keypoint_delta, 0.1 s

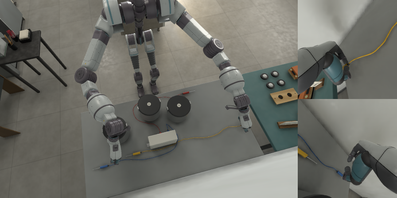R -292 1145 134, -40 91 -13, 22 -4 -97, 9, tips 24 37 133, 26 79 135, 9 55 93. L 661 1277 369, 33 94 3, -21 4 98, 0, tips 23 -44 133, 27 -72 135, 8 -54 81. Base. Camera 1305, -4 90 43, 100 5 0

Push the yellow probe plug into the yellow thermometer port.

R499501500502501496500501505t501501499i500500499m500500500 L462475494506498504503499494t502495498i501504498m500499498 B500500500
